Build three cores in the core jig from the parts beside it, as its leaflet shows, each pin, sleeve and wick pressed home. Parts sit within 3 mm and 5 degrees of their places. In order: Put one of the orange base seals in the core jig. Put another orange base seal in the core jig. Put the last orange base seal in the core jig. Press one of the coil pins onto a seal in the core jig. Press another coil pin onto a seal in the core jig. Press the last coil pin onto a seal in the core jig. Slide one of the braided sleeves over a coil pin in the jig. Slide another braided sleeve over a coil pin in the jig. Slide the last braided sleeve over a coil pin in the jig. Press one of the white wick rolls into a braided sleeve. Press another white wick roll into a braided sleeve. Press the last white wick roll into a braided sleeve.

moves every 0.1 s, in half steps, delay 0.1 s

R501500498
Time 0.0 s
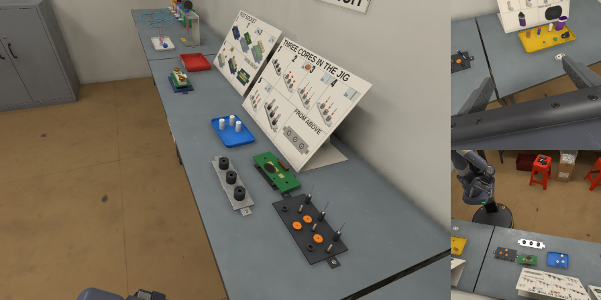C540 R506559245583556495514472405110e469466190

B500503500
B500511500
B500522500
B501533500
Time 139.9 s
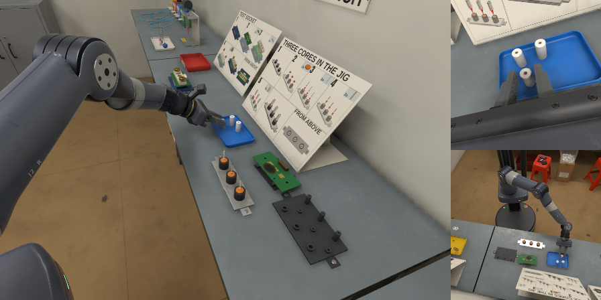C540 R502620429577554533539500408028e442539342

R499498497
R499498497500500500494
hold
R499498497500500500494
R499498497500500500494
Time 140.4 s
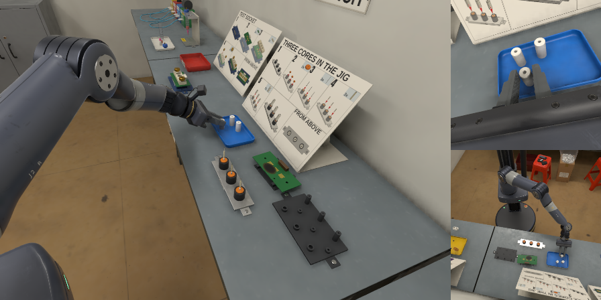C540 R502620429577554533539500408021e442539342

hold
R499498497500500500494
hold
R501498498500500500494
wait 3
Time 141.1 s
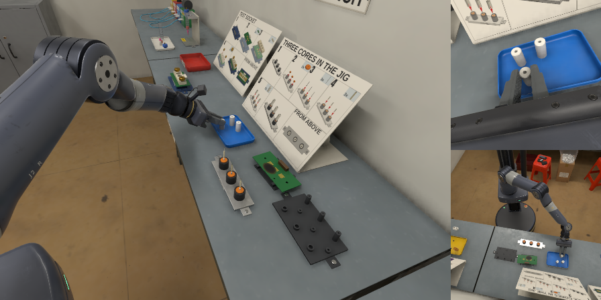C540 R502620429577554532539500408018e442540342

R499472497
R499444497
R499424497
R501418489
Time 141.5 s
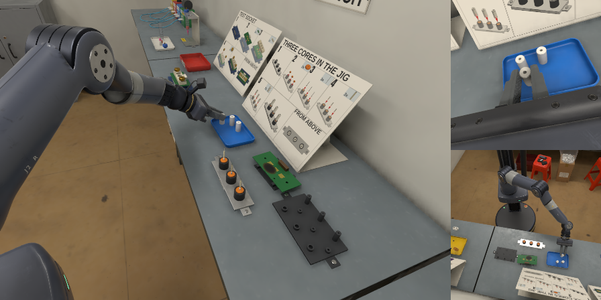C540 R502610429577554533539500408018e441532341

R505428462
R511448434
R513470411500502500500
R514486400
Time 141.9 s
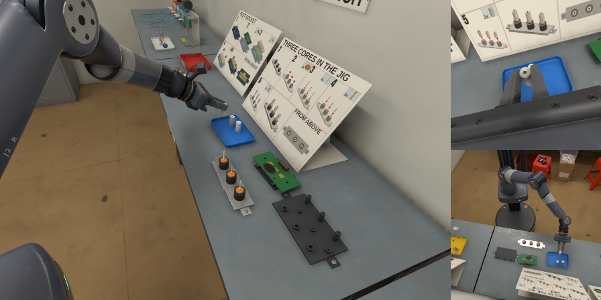C540 R503599416578554533539500408018e442515333

R515492394500502500500
R514494395500504500500
R515494394
R517496394
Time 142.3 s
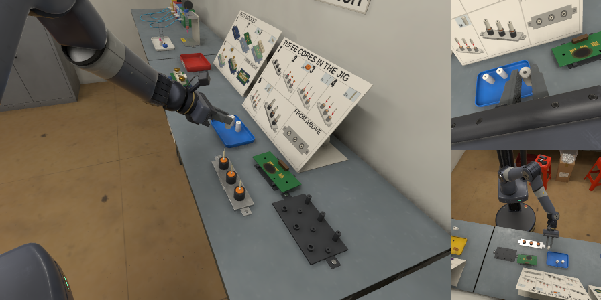C540 R506598393578554531537500407018e445501324

R518496393500502500500
R517496394
R515494394500504500500
R514496395
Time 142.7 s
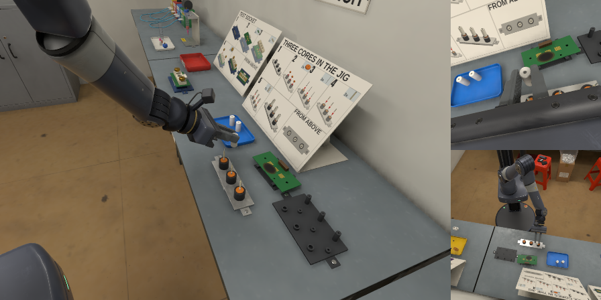C540 R510597370578554530536500407018e448492314

R516498401
R514502409501502498500
R510510431
R507518454500502500500
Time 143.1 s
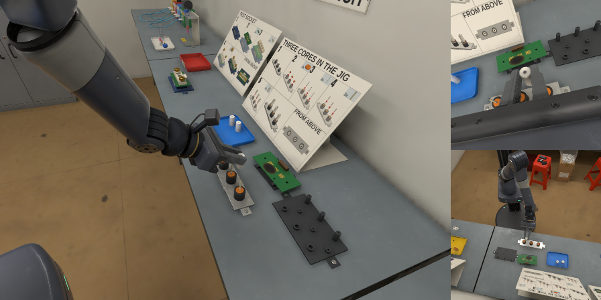C540 R512598351579554530535500406018e452488307

R504514478
hold
hold
hold
hold
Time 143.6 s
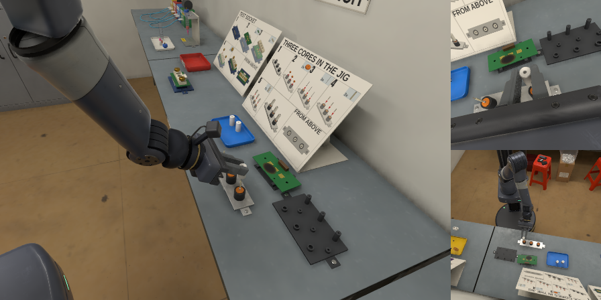C540 R513600349579554529534500406018e453489308

R499502497
R499506497
R499510497
R500512500
R500518500
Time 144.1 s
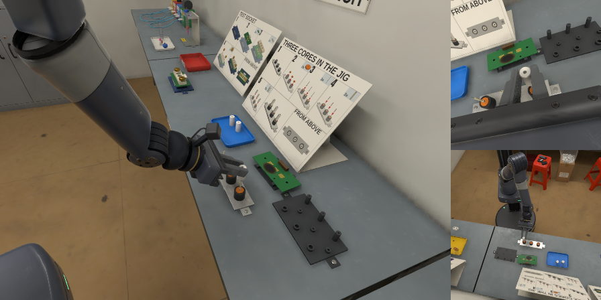C540 R513602349579554529534500406018e454490309

R499526497
R499530497
R499530497
R499528497
